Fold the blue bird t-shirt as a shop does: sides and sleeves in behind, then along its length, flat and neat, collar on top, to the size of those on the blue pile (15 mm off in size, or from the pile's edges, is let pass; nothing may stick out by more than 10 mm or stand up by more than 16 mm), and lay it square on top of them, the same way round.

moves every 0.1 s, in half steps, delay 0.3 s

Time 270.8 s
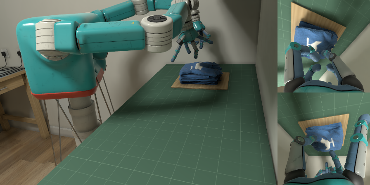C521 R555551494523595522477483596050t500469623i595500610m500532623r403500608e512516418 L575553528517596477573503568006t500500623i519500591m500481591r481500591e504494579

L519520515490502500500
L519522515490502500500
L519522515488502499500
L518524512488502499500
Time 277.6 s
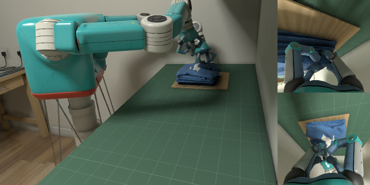C521 R555551494523595522477483596005t500500623i519500591m500519591r481500591e512516418 L582579524515587452576521561005t500500623i519500591m500481591r481500591e507518575

R500512482500506498500
R500514482500506498500
R502514482502506498500
R504516480502506498500
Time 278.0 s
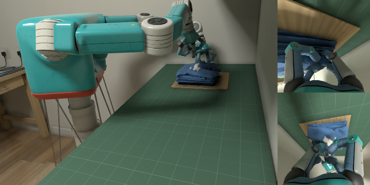C521 R556553491524594522480482596005t500501623i520500591m500519591r481500591e512517416 L582579524515587452576521561005t500500623i519500591m500481591r481500591e507518575

R504518482502506498500
R504520482502508498500
R504522482502508498500
R503522486502508498500
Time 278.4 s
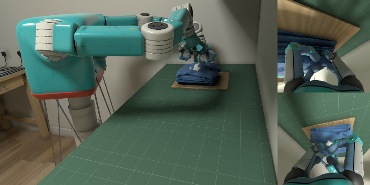C521 R557557487526594522484481597005t500501623i520500591m500519591r481500591e511520412 L582579524515587452576521561005t500500623i519500591m500481591r481500591e507518575

R503522488502508498500
R505524489503508497500
R506524491503508497500
R506524493502508498500
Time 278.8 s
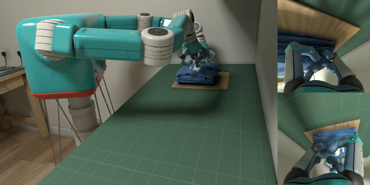C521 R558563484528593522490480597005t500501623i520500591m500519591r481500591e510524408 L582579524515587452576521561005t500500623i519500591m500481591r481500591e507518575

R505522497502506498500
R503522497500506498500
R502522498500506498500
R504520501502506498500
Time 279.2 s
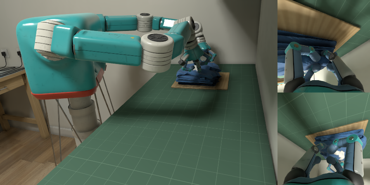C521 R560568482531592523495478597005t500501623i520500591m500519591r481500591e509528406 L582579524515587452576521561005t500500623i519500591m500481591r481500591e507518575

R504518501502506498500
R504516501502506498500
R503512503
R500506502
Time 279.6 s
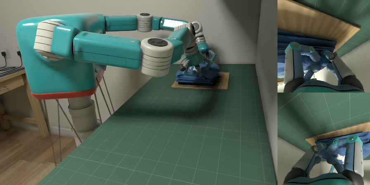C521 R561574482533592522500477597005t500501623i520500591m500519591r481500591e509531406 L582579524515587452576521561005t500500623i519500591m500481591r481500591e507518575

hold
hold
hold
hold
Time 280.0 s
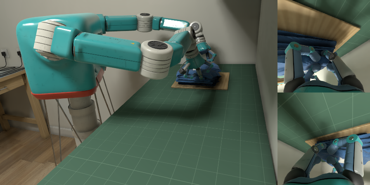C521 R562576482534591522502476597005t500501623i520500591m500519591r481500591e508533407 L582579524515587452576521561005t500500623i519500591m500481591r481500591e507518575

R500496502
R501498504500502498500
R501498506
R501498506
R503498507
R503498507
R502498509
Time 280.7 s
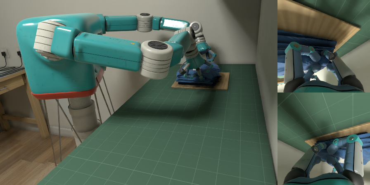C521 R562577483535591522502475597005t500501623i520500591m500519591r481500591e508533408 L582579524515587452576521561005t500500623i519500591m500481591r481500591e507518575

R504498509
R504498509
R502498509
R502498509
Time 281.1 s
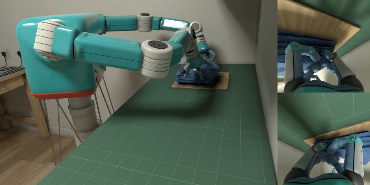C521 R563577484535591522502476597005t500501623i520500591m500519591r481500591e509533410 L582579524515587452576521561005t500500623i519500591m500481591r481500591e507518575

R502496509
R502496509t500499500
R502498509
R501498506
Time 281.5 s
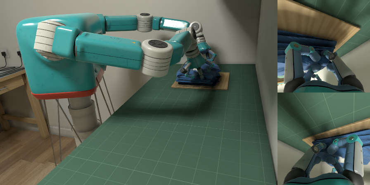C521 R564577486535591522502476597005t500500623i520500591m500519591r481500591e509533412 L582579524515587452576521561005t500500623i519500591m500481591r481500591e507518575

R501498506498500500500
hold
Rt500501500
hold
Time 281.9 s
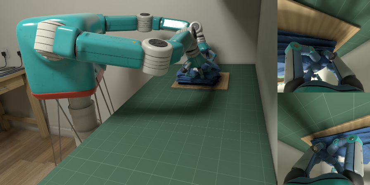C521 R565577488535591522502475597006t500500623i520500591m500519591r481500591e509532414 L582579524515587452576521561005t500500623i519500591m500481591r481500591e507518575

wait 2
R500496502 L500496502
R501496504
L499498504
R501496504 L501498504
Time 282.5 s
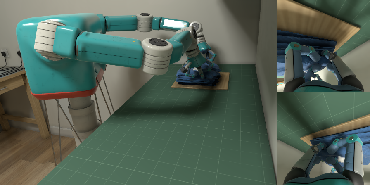C521 R565577489535591521502476597005t500500623i520500591m500519591r481500591e509532415 L582579524515587452576521561005t500500623i519500591m500481591r481500591e507518575

R501498506 L501496504
R503498507 L499496504
R503496505 L501496506
R501496506t500499500 L501498506
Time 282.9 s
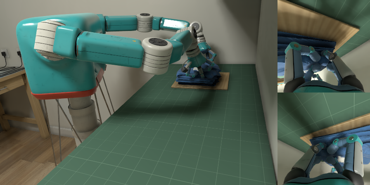C521 R565577490535591521502476597005t500500623i520500591m500519591r481500591e509532416 L582579525515587452576521561005t500499623i519500591m500481591r481500591e507518575

R501498506 L499498504
R501498504 L499496504
R501496504 L501496504
R501496504t500501500 L501496504
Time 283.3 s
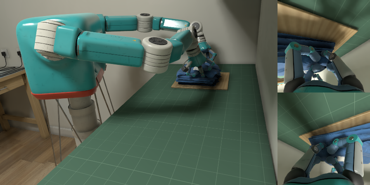C521 R566577491535591521502476597006t500500623i520500591m500519591r481500591e509532418 L583579526515587452576521561005t500499623i519500591m500481591r481500591e507518575

R501498504 L499498504
hold
R500496502 L500496502
hold
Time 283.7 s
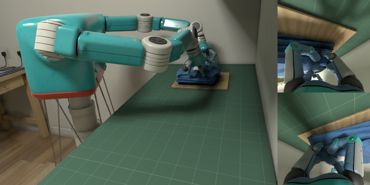C521 R567577492535591521502476597006t500499623i520500591m500519591r481500591e509531419 L583579527515587452576521561005t500499623i519500591m500481591r481500591e507518574

hold
R498492498 L500494502502500502500
R497488495502498500500 L501490504503500503500
R495484495 L501488506504502501500
